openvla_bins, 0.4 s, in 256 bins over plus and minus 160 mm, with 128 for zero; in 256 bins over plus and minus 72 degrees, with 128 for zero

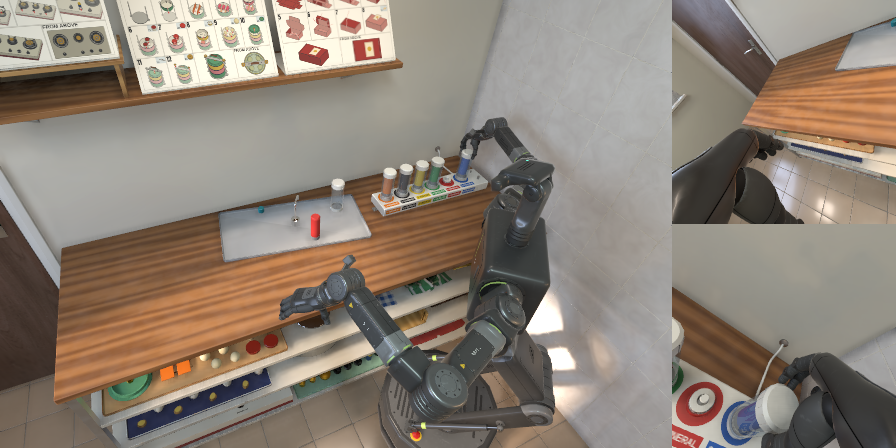R 633 -342 1964, -3 74 67, -34 -64 69, 62, tips 15 8 125, 24 85 126, 6 85 126, -10 40 66, -21 39 60. L -80 251 1132, -4 74 67, 95 24 -20, 96, tips 15 12 123, 21 -106 124, 4 -106 125, -13 -107 122, -28 -104 102. Base. Camera 2064, 4 -74 -68

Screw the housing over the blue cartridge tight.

128 128 128 130 86 89 165 128 128 128 128 128 128 128 128 128 128 128 128 128 128 128 128 128 128 128 128 128 255 128 128 128 128 128 128 128 128 128 128 128 128 128 128 128 128 128 128
